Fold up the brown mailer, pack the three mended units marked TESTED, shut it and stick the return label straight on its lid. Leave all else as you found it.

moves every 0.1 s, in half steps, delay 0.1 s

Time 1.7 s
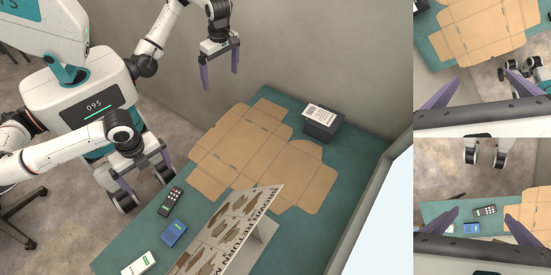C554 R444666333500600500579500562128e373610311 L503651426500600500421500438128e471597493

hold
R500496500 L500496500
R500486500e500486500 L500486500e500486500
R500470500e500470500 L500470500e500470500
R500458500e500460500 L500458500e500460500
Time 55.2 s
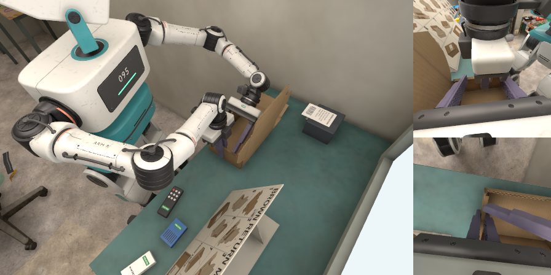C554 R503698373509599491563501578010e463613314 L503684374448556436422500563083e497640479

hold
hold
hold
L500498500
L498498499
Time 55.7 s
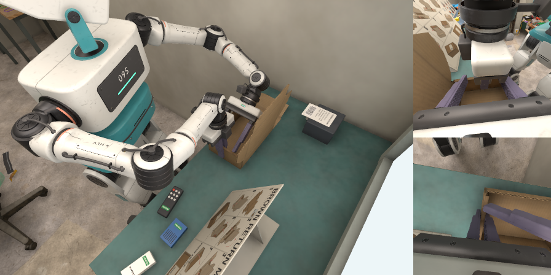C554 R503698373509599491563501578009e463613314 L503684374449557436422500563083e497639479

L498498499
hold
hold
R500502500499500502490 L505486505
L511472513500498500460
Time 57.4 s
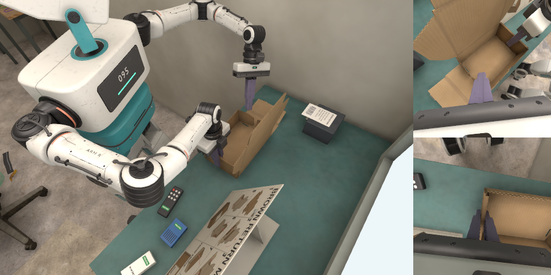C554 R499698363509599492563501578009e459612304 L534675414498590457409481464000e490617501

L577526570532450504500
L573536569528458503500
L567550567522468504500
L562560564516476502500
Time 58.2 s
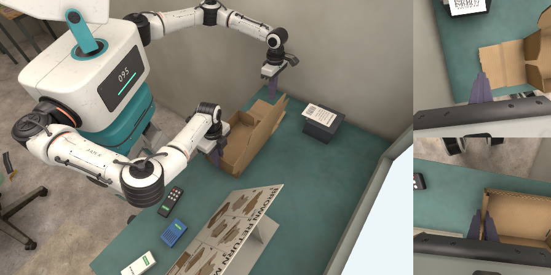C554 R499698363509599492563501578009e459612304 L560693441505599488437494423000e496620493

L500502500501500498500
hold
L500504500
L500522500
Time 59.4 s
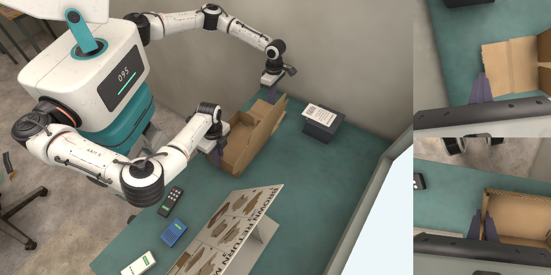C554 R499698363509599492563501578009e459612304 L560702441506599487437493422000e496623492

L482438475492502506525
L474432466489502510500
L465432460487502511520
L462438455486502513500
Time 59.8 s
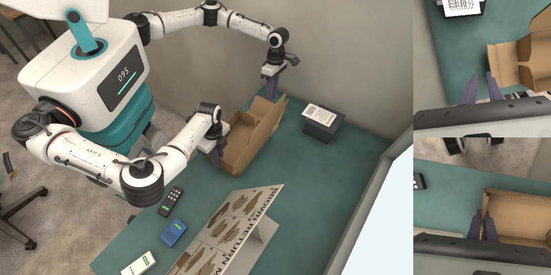C554 R499698363509599492563501578009e459612304 L557689436499598480437484424024e496620493

L459448450486502513515e502486499
L457464445484504512500e502490499
L455478445487502511515
L454494447492502508500
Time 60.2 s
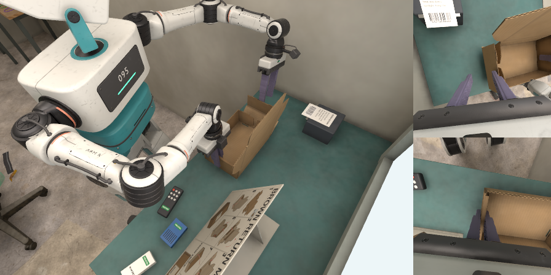C554 R499698363509599492563501578009e459612304 L548678425491595470437471428055e496617493

L456508447
L461524452
L465534460501500498500
L470540465508498494500
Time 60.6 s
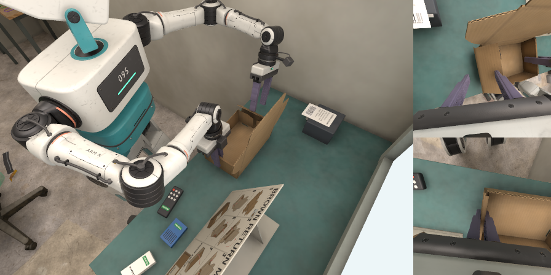C554 R499698363509599492563501578009e459612304 L539679413488593466438466429070e497619492

L475538471515498490488
L481534476516498486500
L490532485519498484482
L494530492521498483500
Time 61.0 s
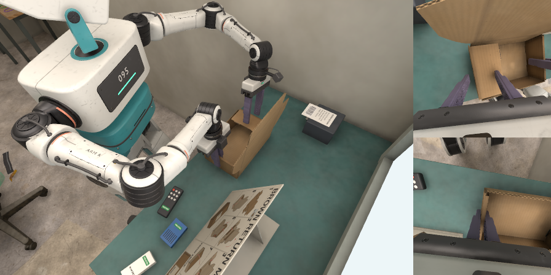C554 R499698363509599492563501578009e459612304 L533686406495596474437477426069e498621489

L499530498524496481497
L503530503525496482500e515498467
L505530505525496482500e516496463
L506528508524496479500
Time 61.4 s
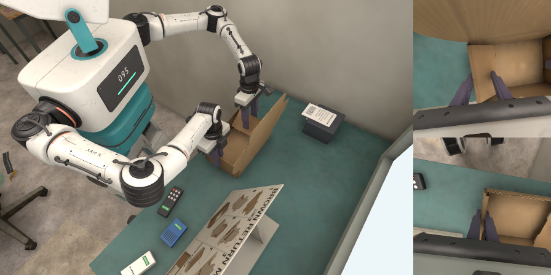C554 R499698363509599492563501578009e459612304 L532693406509599492438499422049e501621482

L510524511524496479494
L511520511519498484500
L508518510510500492490
L508514510499500502490
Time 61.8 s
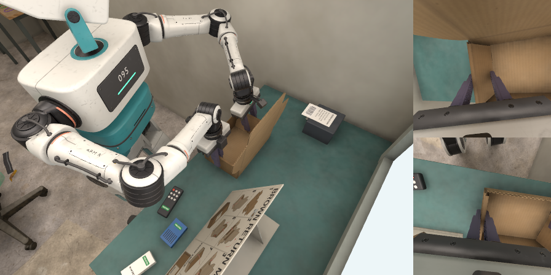C554 R499698363509599492563501578009e459612304 L534697408523597509441521422044e504621475

L504514507491500510490
L506512510486502513490
L508510510484502512490
L506508510487502511490
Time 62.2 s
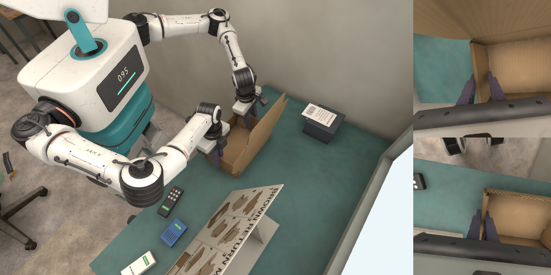C554 R499698363509599492563501578009e459612304 L535698408518598503439513422029e503622478

L502506507489502510490
L503506505495500505490
L503506505500500500491
L503506505502500499492
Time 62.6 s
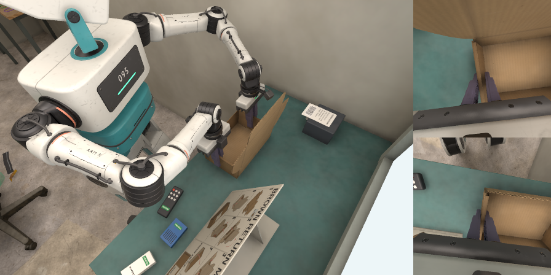C554 R499698363509599492563501578009e460612305 L535698409510599493438501422016e501622483

L503506505502500499492
L503506505502500499493
L501506502502500499494
L499506502502500499495
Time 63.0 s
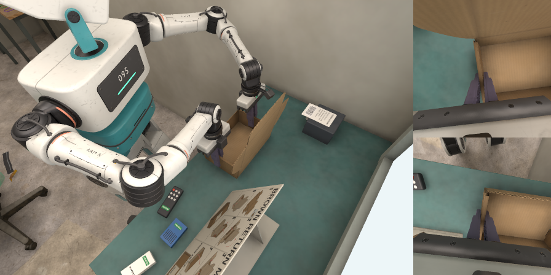C554 R499698363509599492563501578009e460612305 L535698409510599492438500422010e500622483

L499506502502500499495
hold
hold
R500502500500500500525 L500506500502500501507
hold
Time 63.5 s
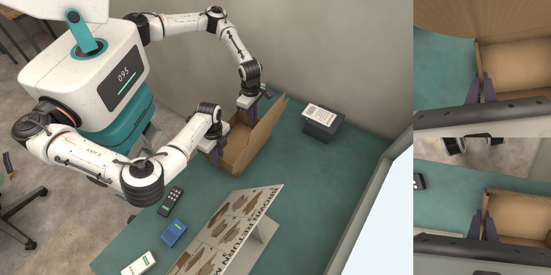C554 R499698363509599492563501578009e459612304 L535698409511599493438501422009e500622483

hold
hold
R502502501
hold
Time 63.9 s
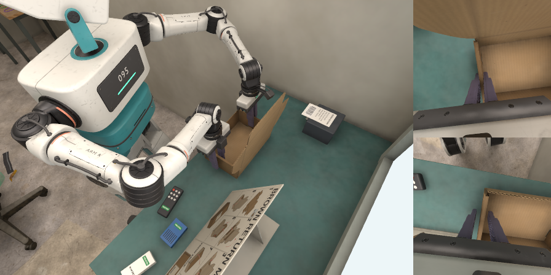C554 R499699363509599492563501578034e459612304 L535698409511599493438501422009e500622483

hold
hold
R502480501
R503446505
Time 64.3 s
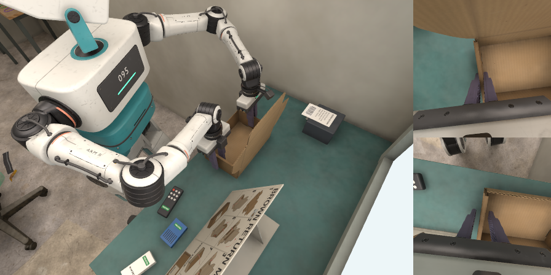C554 R499698363509599492563501578034e460612305 L535698409511599493438501422009e500622483

R507426512506506502540
R509424521514518502540
R514438526524530502540
R518462532536542503540
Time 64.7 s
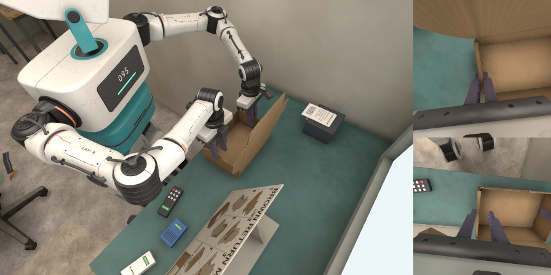C554 R500683367508600498570496572034e459606303 L535698409511599493438501422009e500622483

R521480537542550505540
R523486537545552504540e480524466
R523486539545552504540
R523486539547554504539
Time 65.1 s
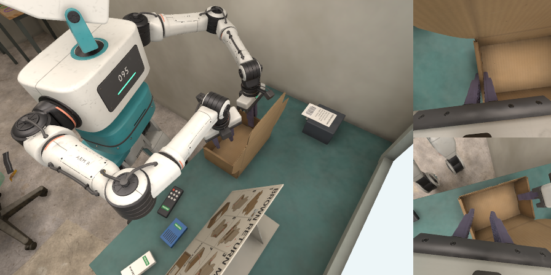C554 R505678375509596527591481537055e455609297 L535698409511599493438501422009e500622483

R529490541547554504500
R538492545545552504500
R547498550545552504500
R555502552545554502500
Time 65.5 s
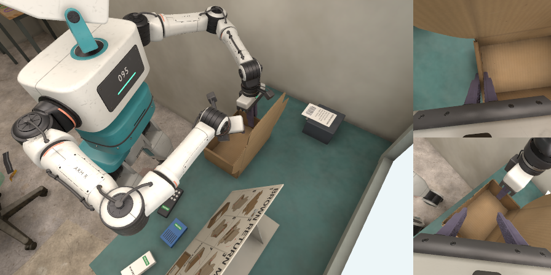C554 R512675385522583552597480490083e451617291 L535698409511599493438501422009e500622483

R558504553545554502500
R559504557545550504500
R561508560539544502500
R560516561527534501500
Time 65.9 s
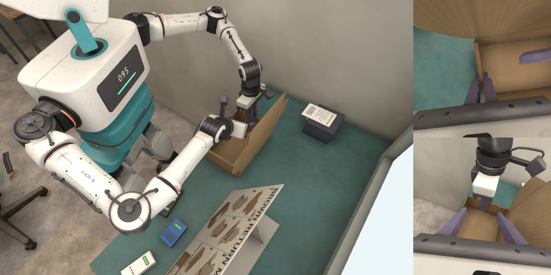C554 R526676399545562564584495446083e450632295 L535698409511599493438501422009e500622483

R553522557516520500500
R544524547506510500500
R527526530
R511528513
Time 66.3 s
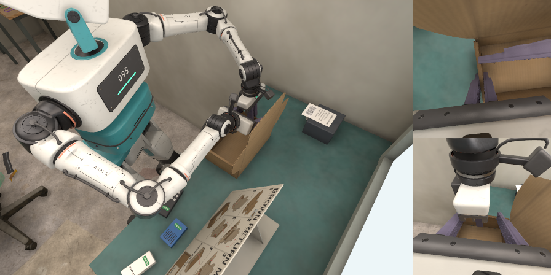C554 R535681409551558564578500437083e454638307 L535698409511599493438501422009e501622483

R504530501
R502532501 L498504499
R500540500500500500500e498512506 L497504497502500501507
R502552501
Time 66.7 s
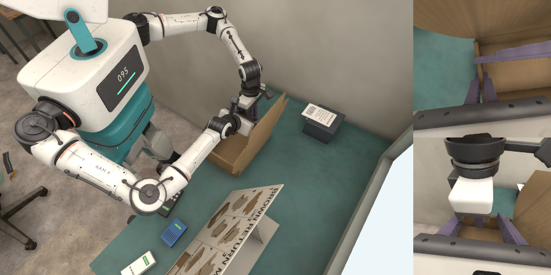C554 R535684409552556565578500437083e454640307 L535698409511599493438501422010e500622483

R502558501 L497504497500500500500
R502558501 L495504495500500500507
R502560501
L495504495
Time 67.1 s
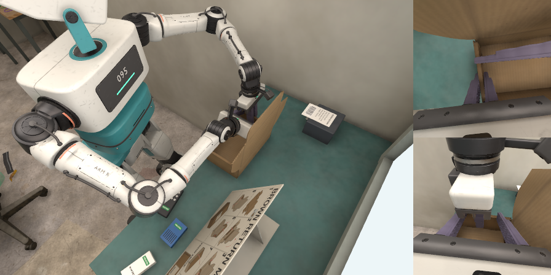C554 R536684409553552567578500438083e453641307 L536698410511599494438503421011e501622483

R501544498
R497514495 L497504497
R499498498 L498504499
R502492501
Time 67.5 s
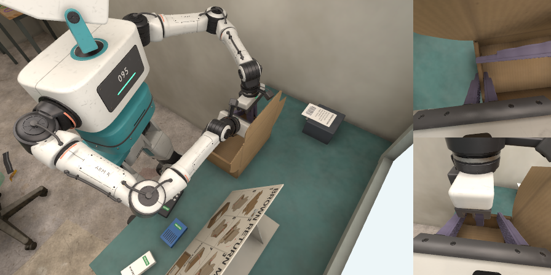C554 R535685409552556565578500437083e453641306 L535698409511599494438502422010e501622483

hold
hold
hold
hold
hold
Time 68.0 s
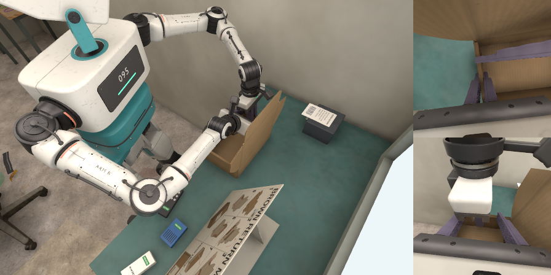C554 R535684409551557564578500437083e454639307 L535698409511599494438502422010e501622483

R498498499
R496498499
hold
hold
hold
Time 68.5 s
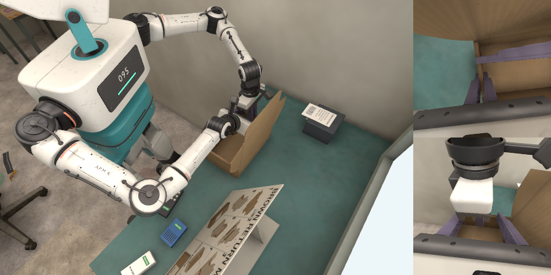C554 R535684409551557564578500437083e454639306 L535698409511599494438502422010e501622483

L500500500500500500500
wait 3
R484480481495500503500 L500502500500500500522
R466460458487500509500 L500504500
R449458435476500519500
R436472421470500527489
